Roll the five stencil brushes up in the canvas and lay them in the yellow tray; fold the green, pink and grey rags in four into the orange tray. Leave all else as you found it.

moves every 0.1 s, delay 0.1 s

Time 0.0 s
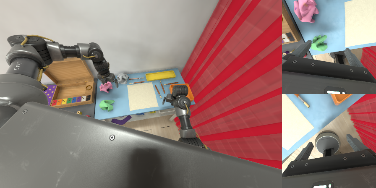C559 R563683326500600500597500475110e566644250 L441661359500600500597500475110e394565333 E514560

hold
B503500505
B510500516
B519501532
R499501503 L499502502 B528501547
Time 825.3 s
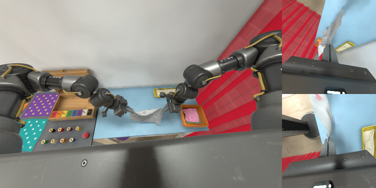C557 R541647310474597499492499600002e613553325 L489644306560580505473514595002e387573308 E495557

R505497499 L502504497502502498500
R503497499500500497500 L502503498501502499500
hold
hold
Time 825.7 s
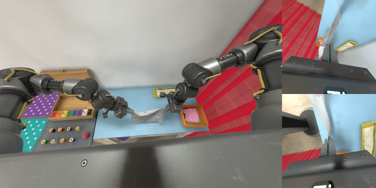C557 R543646309479598499493500600002e610550326 L490645305561579505476513596002e387576307 E495557

R501500500
hold
hold
hold
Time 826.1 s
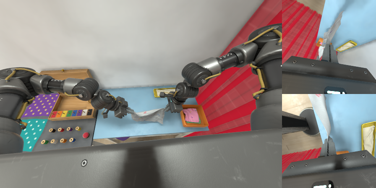C557 R543646309480598499493500600002e609550326 L490645305561579505476513596002e387576307 E495557

hold
hold
hold
hold
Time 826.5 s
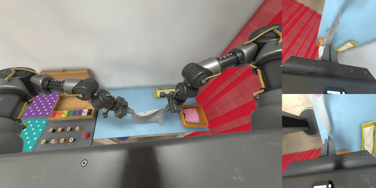C557 R543646309480598499493500600002e609550326 L490645305561579505476513596002e387576307 E495557

hold
hold
hold
hold
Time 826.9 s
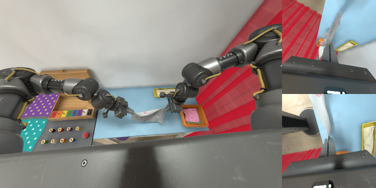C557 R543646309480598499493500600002e609550326 L490645305561579505476513596002e387576307 E495557

hold
hold
hold
R500501500 L499501500
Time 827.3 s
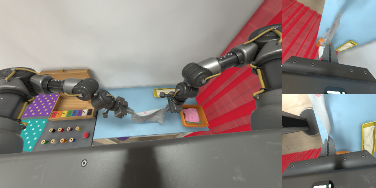C557 R543646309480598499493500600002e609550326 L490645305561579505476513596002e387576307 E495557

R501503500 L499504500
R502506500 L498506500
R503509501 L497509500
R503511502 L497511501
